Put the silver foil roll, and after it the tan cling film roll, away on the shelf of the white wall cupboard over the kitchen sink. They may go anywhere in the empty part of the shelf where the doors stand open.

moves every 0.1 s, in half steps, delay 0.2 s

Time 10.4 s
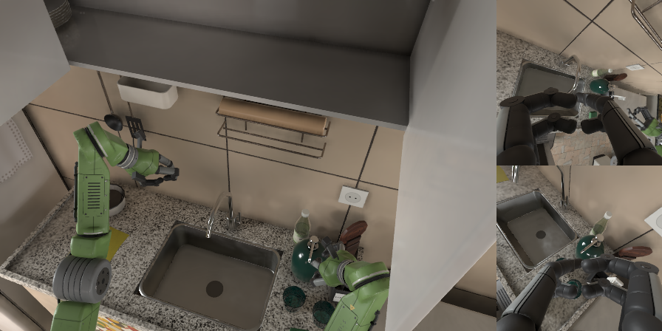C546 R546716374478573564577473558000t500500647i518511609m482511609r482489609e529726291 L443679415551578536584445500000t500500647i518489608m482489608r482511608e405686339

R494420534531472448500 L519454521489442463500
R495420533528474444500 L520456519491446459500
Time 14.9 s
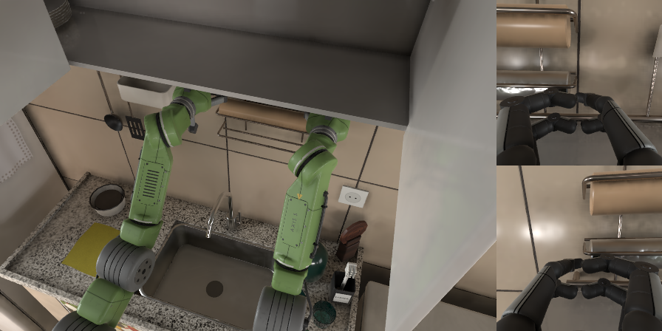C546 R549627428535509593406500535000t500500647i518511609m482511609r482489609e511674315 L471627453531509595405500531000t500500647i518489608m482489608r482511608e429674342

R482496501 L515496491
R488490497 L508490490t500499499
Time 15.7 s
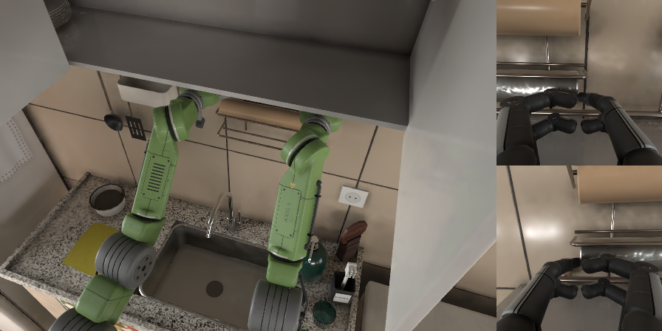C546 R546621430536509593407501536000t501497648i518511609m482511609r482489609e509666315 L474621452531509595405500531000t500504648i518489608m482489608r482511608e430666340

Rt500508497 Lt500492497
Rt500508496
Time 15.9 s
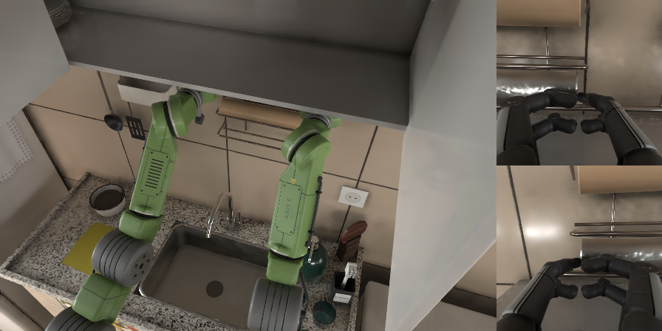C546 R546619429536509593407501536000t500497648i518511609m482511609r482489609e509665314 L474619452531509595405500531000t500502648i518489608m482489608r482511608e430664340

Rt500508496
Rt500508496 Lt500493496
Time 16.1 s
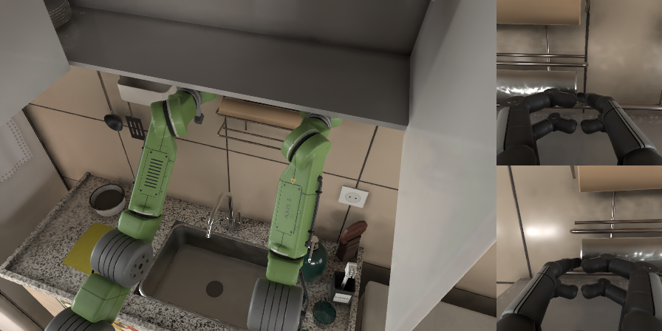C546 R546619429536509593407501536000t500498648i518511609m482511609r482489609e509665314 L474619452531509595405500531000t500502648i518489608m482489608r482511608e430664340

Lt501492496
Rt500508497 Lt500493497
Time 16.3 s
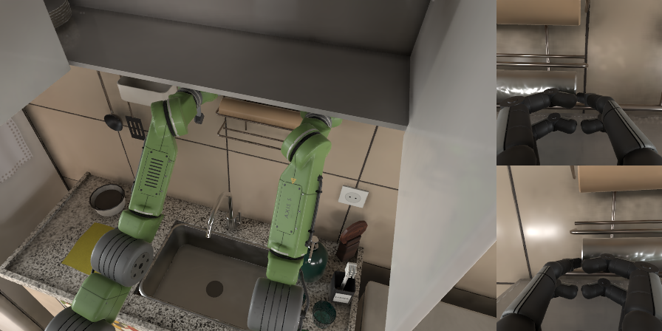C546 R546619429536509593407501536000t500499647i518511609m482511609r482489609e509665314 L474619452531509595405500531000t500501647i518489608m482489608r482511608e430664340

Lt500495498
Rt501508497 Lt500494497
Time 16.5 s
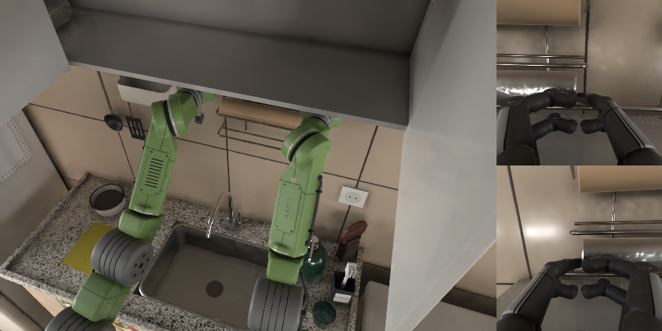C546 R546619429536509593407501536000t500499647i518511609m482511609r482489609e509665314 L474619452531509595405500531000t500500647i518489608m482489608r482511608e430664340

Lt501493497
hold
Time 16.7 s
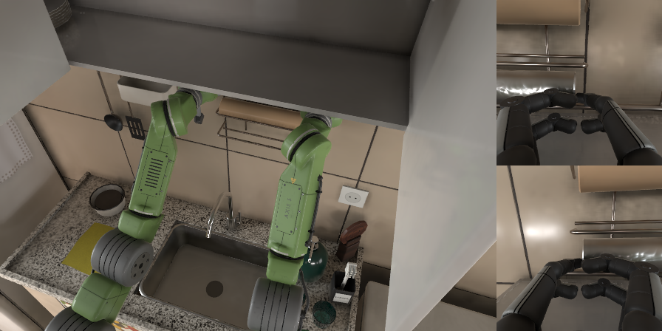C546 R546619429536509593407501536000t500500647i518511609m482511609r482489609e509665314 L474619452531509595405500531000t500500647i518489608m482489608r482511608e430664340

Lt501493497
hold
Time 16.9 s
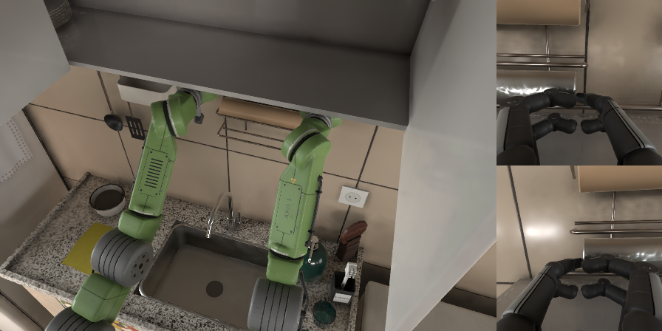C546 R546619429536509593407501536000t500501647i518511609m482511609r482489609e509665314 L474619452531509595405500531000t500500647i518489608m482489608r482511608e430664340

Rt500506496
R493498486 L499498487
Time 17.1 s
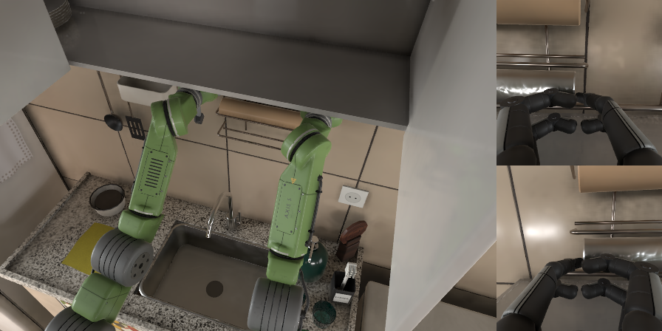C546 R546619429536509593407501536000t501501647i518511609m482511609r482489609e509665314 L474619452531509595405500531000t500499647i518489608m482489608r482511608e430664340

R488496471 L495496472t500495497
R483496454t500505497 L490496452
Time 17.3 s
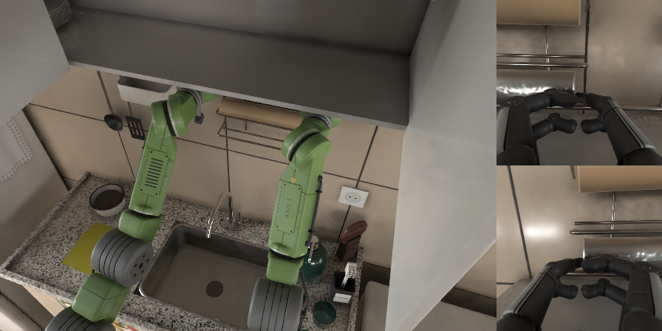C546 R546619429536509593407501536000t500501646i518511609m482511609r482489609e509665314 L474619452531509595405500531000t501499646i518489608m482489608r482511608e430665340

R478496439t500504498 L484496435
R475496429 L481496427
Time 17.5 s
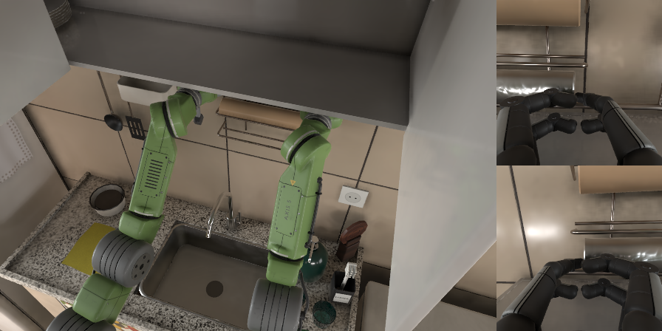C546 R545619426536509593407501536000t500502646i518511609m482511609r482489609e509669315 L473619450531509595405500531000t500499646i518489608m482489608r482511608e431669340

R476494427 L481496425t500496498
R479494426499498502500 L484496424
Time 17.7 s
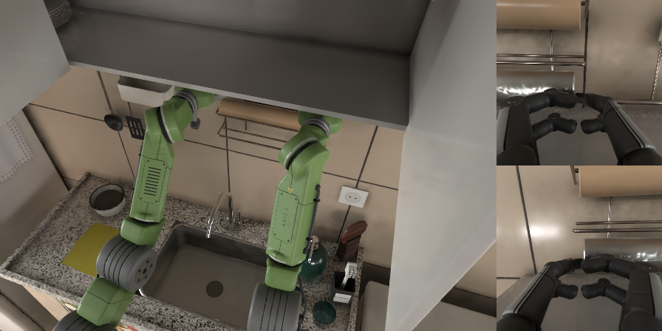C546 R543619420536509593407501536000t500501646i518511609m482511609r482489609e509675314 L471618443531509595405500531000t500499646i518489608m482489608r482511608e431674340

R480494422t500504499 L485496422498500499500
R481494412 L484496413t500496499
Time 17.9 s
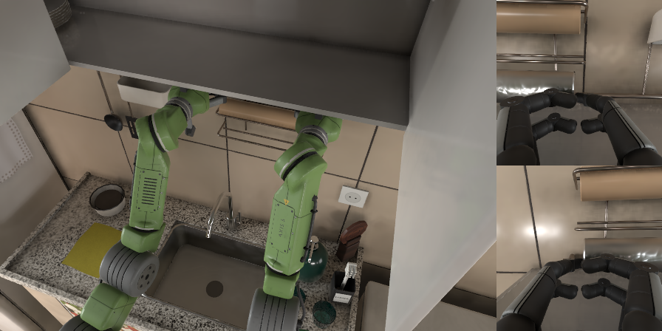C546 R541618413535509593407501535000t500501646i518511609m482511609r482489609e509678313 L469618436531508595405500531000t500499646i518489608m482489608r482511608e432679339

R477496399497500501500 L482496399497500501500
R474494387t500504498 L478494387t500497499
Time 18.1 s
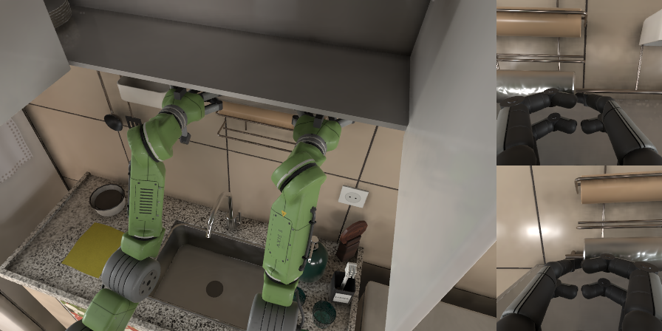C546 R539618406535509593406500535000t500501646i518511609m482511609r482489609e509682312 L467618429531509595405500531000t500499646i518489608m482489608r482511608e432682337

R471492382t500503498 L477492380
R473488383 L478490382497502501500
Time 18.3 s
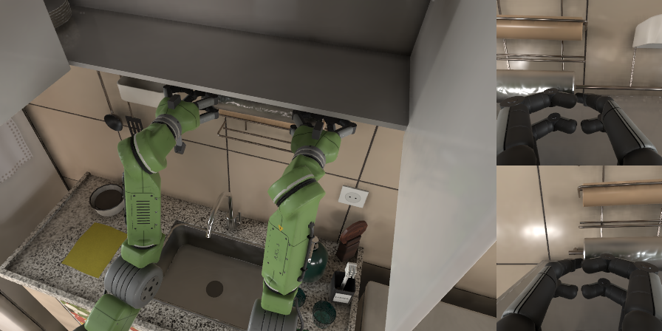C546 R537618396535510593406500535000t500501647i518511609m482511609r482489609e508684310 L465618419531509595405500531000t500499647i518489608m482489608r482511608e434685334

R476482386497500501500t500503499 L482484388496502500500
R482468397495500502500t500503499 L487468401496502500500
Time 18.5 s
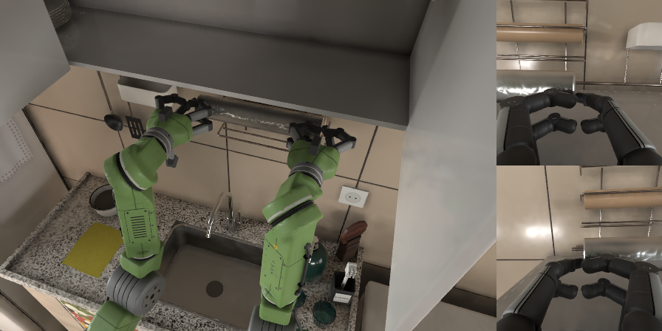C546 R534617384535510593406500535000t500501646i518511609m482511609r482489609e508686308 L463617407531509595405500531000t500499647i518489608m482489608r482511608e435686331

R490446411 L496446416496502500500
R499424430495500502500 L504424434495504502500t500497499
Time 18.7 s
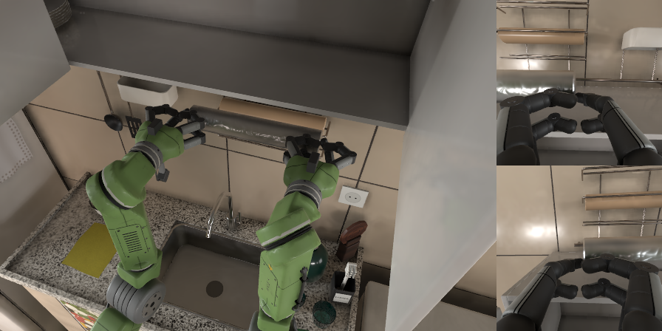C546 R532615373535510593406500535000t500500647i518511609m482511609r482489609e508684305 L461615396531510594405500532000t500499647i518489608m482489608r482511608e436684328

R508406449 L513408458
R513398469496500500500 L518398477497504501500
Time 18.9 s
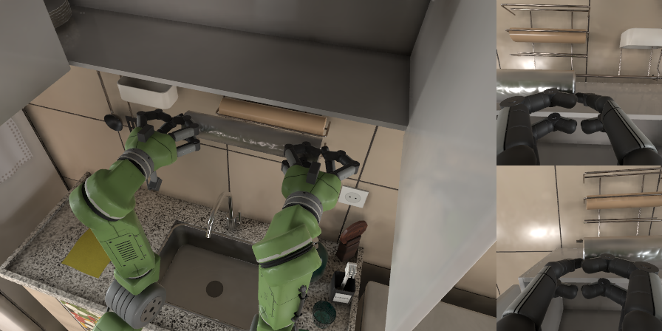C546 R532609365535512593406500535000t500500647i518511609m482511609r482489609e509676302 L460609389532511594405500532000t500499647i518489608m482489608r482511608e438676325

R514400482496502500500 L521400491497504501500t500497498
R516410498497502501500t500503498 L523412507497506501500
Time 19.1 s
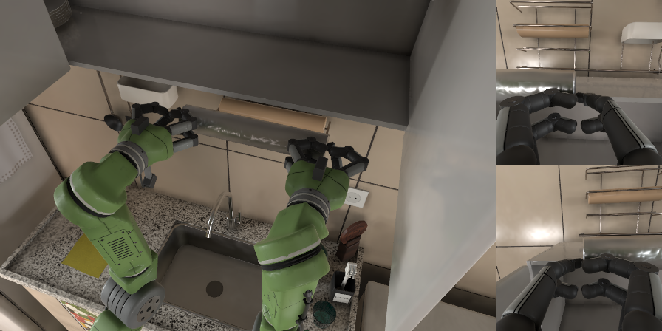C546 R533600361535513593407500535000t500500647i518511609m482511609r482489609e511665300 L462600386533513594406500533000t500500647i518489608m482489608r482511608e438665322

R519426517499504502500 L525428528497506501500
R522448535500504500500 L529450549498508499500
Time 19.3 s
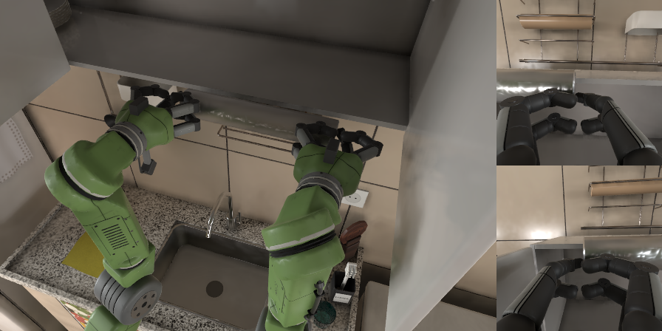C546 R535590360536516592407500536000t500500647i518511609m482511609r482489609e511655298 L465590385534515593406500534000t500500647i518489608m482489608r482511608e438655320

R523474555500504500500 L532474570
R525492569500504500500t500503499 L534494584501508498500
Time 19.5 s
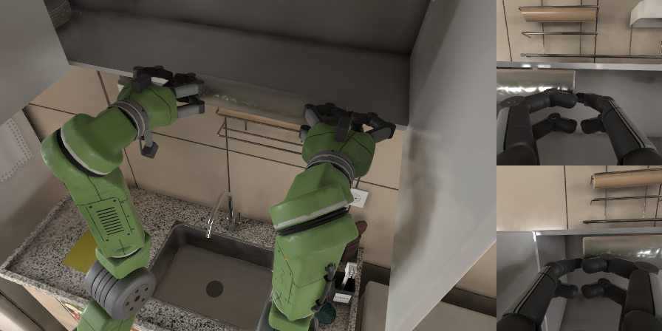C546 R538584362537517591407500538000t500500646i518511609m482511609r482489609e512648297 L468583389536516592407500536000t500500647i518489608m482489608r482511608e436647321

R527502576500506500500 L538504592500508500500
R525506575 L536506591500508500500
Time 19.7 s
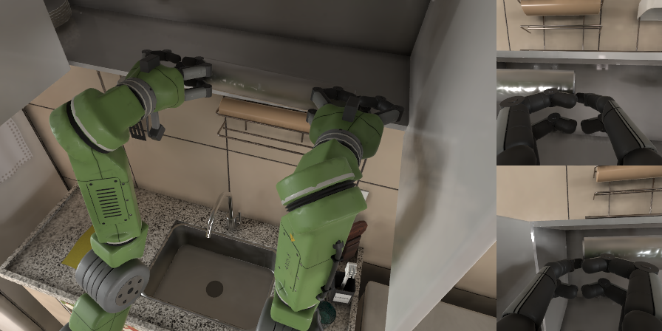C546 R541582368539517591408500539000t500500646i518511609m482511609r482489609e512646298 L471581396537517591407500538000t500500647i518489608m482489608r482511608e435644322

R522504568500504500500 L531504580501508498500
R516506550500504500500 L525506560
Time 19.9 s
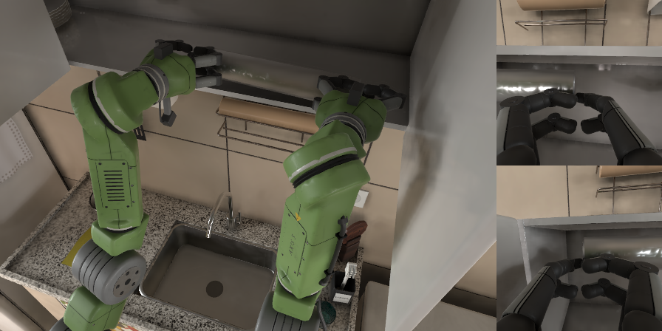C546 R545582376541518590409500541000t500500647i518511609m482511609r482489609e512644300 L476582407540518590409500540000t500500647i518489608m482489608r482511608e433640324

R507514529 L513514536503504499500
R501520513 L506520516
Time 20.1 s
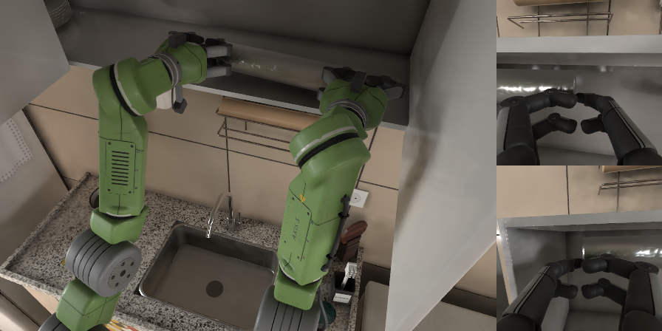C546 R548583384542519589410500543000t500500647i518511609m482511609r482489609e512643301 L479583415542518589409500543000t500500647i518489608m482489608r482511608e431636324

R500522504 L502522505
R499518502t501504498 L502518501
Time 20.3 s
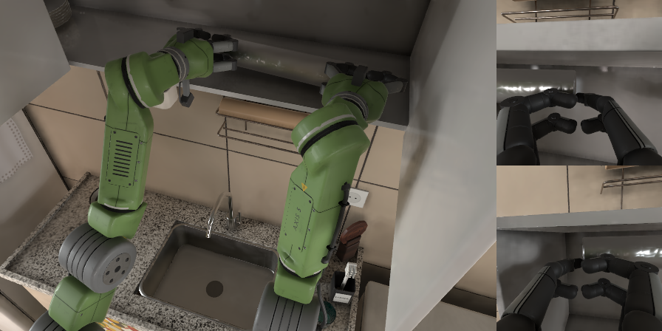C546 R548585386543519589410500543000t500500647i518511609m482511609r482489609e512645302 L481585418543518589410500543000t500500647i518489608m482489608r482511608e431637325

R498510499 L501512498
hold
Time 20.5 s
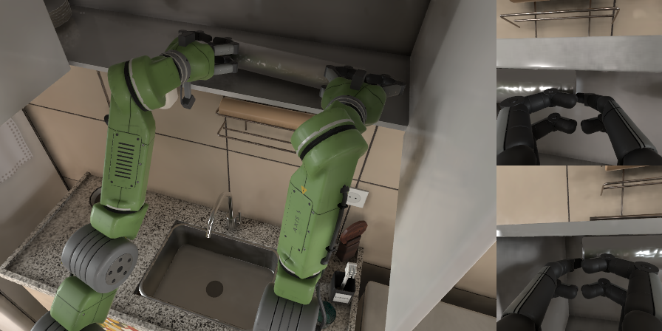C546 R549587386543518589410500543000t500500647i518511609m482511609r482489609e512647303 L481587419543517589410500543000t500500647i518489608m482489608r482511608e432640326

hold
Lt501496499
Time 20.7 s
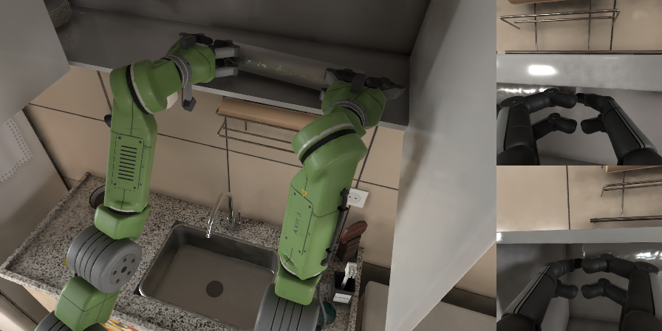C546 R549588387543518589410500543000t500500646i518511609m482511609r482489609e512647303 L481587419543517589410500543000t500500646i518489608m482489608r482511608e432641327

R496502498500500500500
L499502497
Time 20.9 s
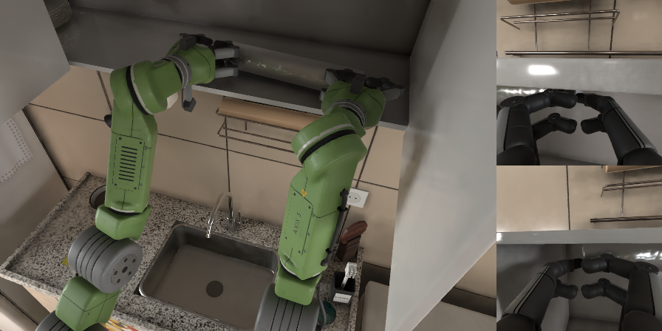C546 R549588386543518589410500543000t500500646i518511609m482511609r482489609e512647303 L481587419543517589410500543000t500500646i518489608m482489608r482511608e432641327

R502500496t501504499 L490502502
R509500493 L482502508
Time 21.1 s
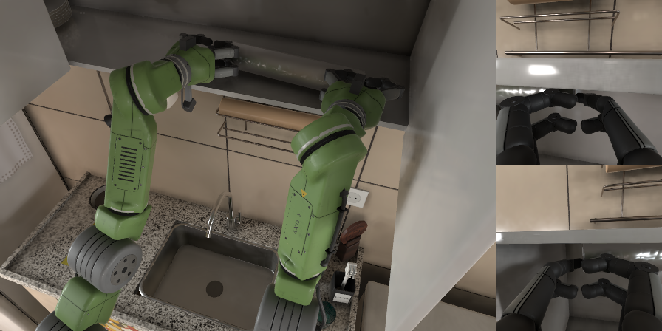C546 R549588386543518589410500543000t500500646i518511609m482511609r482489609e512648303 L481587419543517589410500543000t500500647i518489608m482489608r482511608e432641327

R509498484 L479502509
R504496476t499500500 L481500503t500501500
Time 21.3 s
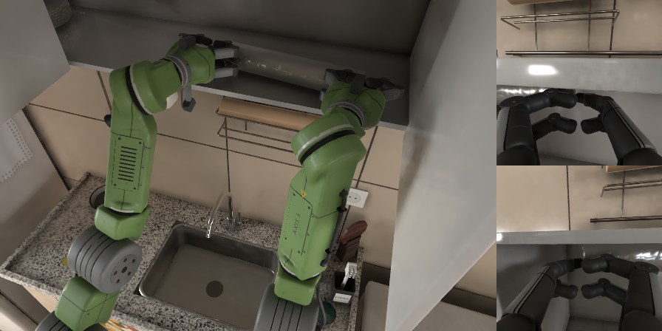C546 R549588386543518589410500543000t501501646i518511609m482511609r482489609e513648303 L480587419543517589410500544000t500498646i518489608m482489608r482511608e431641327

R489492459t499497501 Lt500503501
R477486445 L496498494
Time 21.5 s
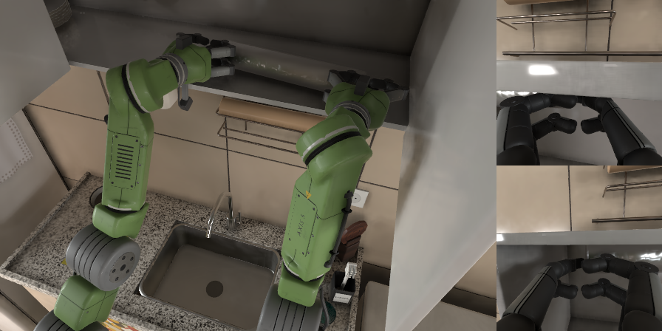C546 R551588385543518589410500543000t501503646i518511609m482511609r482489609e514648302 L478588421543517589410500544000t501497646i518489608m482489608r482511608e430641328

R473486441 L506498492
R474488448 L514498488
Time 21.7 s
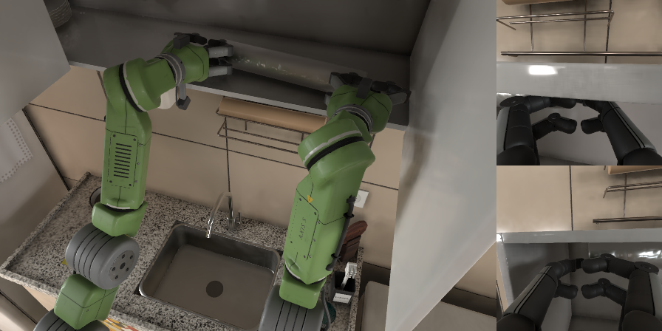C546 R549587381543518589410500543000t500502646i518511609m482511609r482489609e514649302 L478588421543517589410500544000t501499646i518489608m482489608r482511608e430641328

R477492458 L526498485
R477494462 L537500483
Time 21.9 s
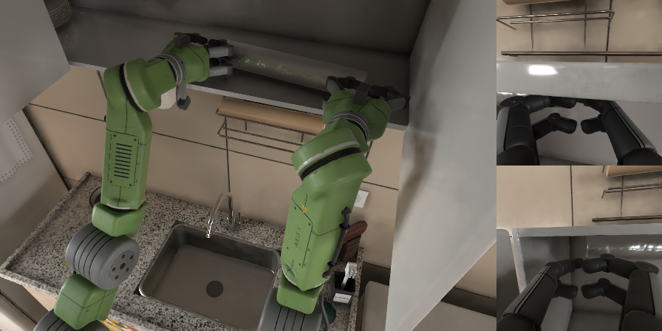C546 R547586375543517589410500543000t500501647i518511609m482511609r482489609e513649301 L479588421543517589410500544000t501499646i518489608m482489608r482511608e431641327

R479498467 L539500484
R478498469 L539500484
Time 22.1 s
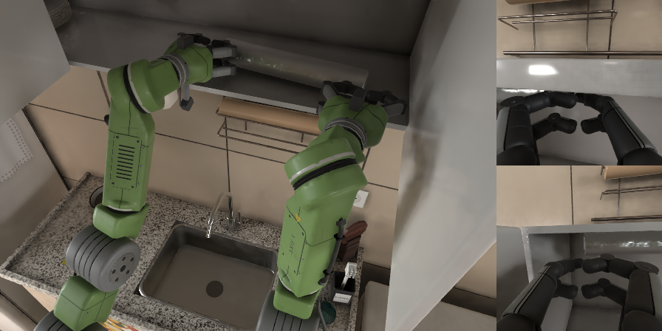C546 R544585371543517589410500543000t500501647i518511609m482511609r482489609e512649300 L482587419543517589410500544000t501500647i518489608m482489608r482511608e433640326

R475498466 L539500484
R471498462 L538500481
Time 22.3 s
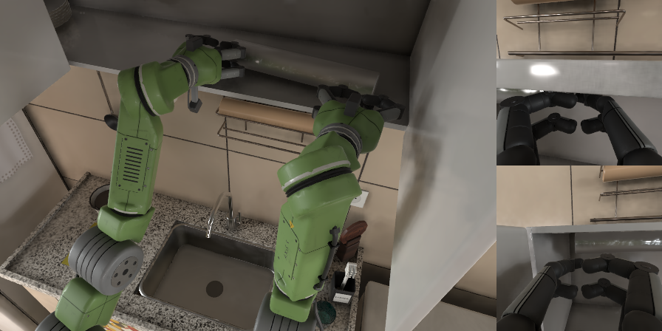C546 R542585368543518589410500543000t500501647i518511609m482511609r482489609e511649299 L486588418543517589410500544000t501500647i518489608m482489608r482511608e435639324

R477496467 L518498484t499500500
R486496477 L490496487
